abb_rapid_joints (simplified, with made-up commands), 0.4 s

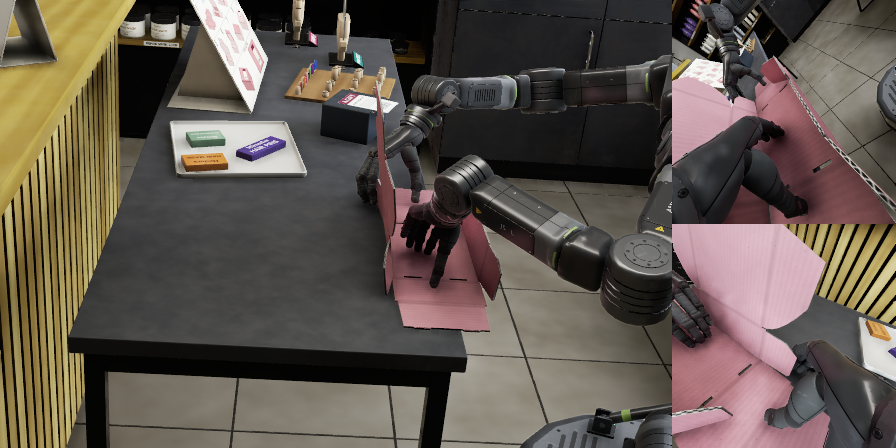R joints 81 15 -72 78 79 -52 25, 559 108 823, -25 38 -89, 77 63 5, 72, tips 15 3 124, 21 90 126, 4 90 125, -13 91 122, -27 92 108. L joints 27 76 -17 115 98 -62 -45, 431 320 814, 15 4 -99, -39 92 -2, 96, tips 14 13 121, 21 -102 125, 4 -107 125, -12 -107 121, -28 -103 103. Torso joints 179. Base. Camera 120 1846 1614, 27 -86 -43, -94 -33 7
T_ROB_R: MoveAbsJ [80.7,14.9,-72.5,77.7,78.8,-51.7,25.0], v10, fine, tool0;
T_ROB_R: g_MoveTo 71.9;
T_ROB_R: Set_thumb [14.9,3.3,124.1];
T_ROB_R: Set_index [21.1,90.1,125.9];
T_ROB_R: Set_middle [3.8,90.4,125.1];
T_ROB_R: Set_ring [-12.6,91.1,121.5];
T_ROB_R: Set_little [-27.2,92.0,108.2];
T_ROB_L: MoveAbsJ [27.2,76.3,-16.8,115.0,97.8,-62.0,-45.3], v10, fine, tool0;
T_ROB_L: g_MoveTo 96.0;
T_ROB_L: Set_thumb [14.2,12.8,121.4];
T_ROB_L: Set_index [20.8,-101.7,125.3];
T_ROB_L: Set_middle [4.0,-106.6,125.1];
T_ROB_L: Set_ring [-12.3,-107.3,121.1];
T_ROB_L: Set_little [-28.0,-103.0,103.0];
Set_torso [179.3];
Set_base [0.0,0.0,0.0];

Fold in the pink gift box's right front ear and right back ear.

T_ROB_R: MoveAbsJ [79.6,19.2,-76.3,96.4,59.9,-53.4,54.4], v200, fine, tool0;
T_ROB_R: g_MoveTo 72.1;
T_ROB_R: Set_thumb [15.2,3.1,124.1];
T_ROB_R: Set_index [21.0,90.1,124.8];
T_ROB_R: Set_middle [3.8,90.6,125.1];
T_ROB_R: Set_ring [-12.4,90.5,121.7];
T_ROB_R: Set_little [-27.2,92.2,108.4];
T_ROB_L: MoveAbsJ [25.9,75.5,-18.1,114.4,96.9,-61.7,-46.6], v30, fine, tool0;
T_ROB_L: g_MoveTo 87.1;
T_ROB_L: Set_thumb [18.8,7.6,122.7];
T_ROB_L: Set_index [24.8,-89.7,127.4];
T_ROB_L: Set_middle [3.4,-106.7,125.1];
T_ROB_L: Set_ring [-12.2,-107.3,121.1];
T_ROB_L: Set_little [-28.4,-105.0,101.3];
Set_torso [178.4];
Set_base [0.2,0.1,0.0];
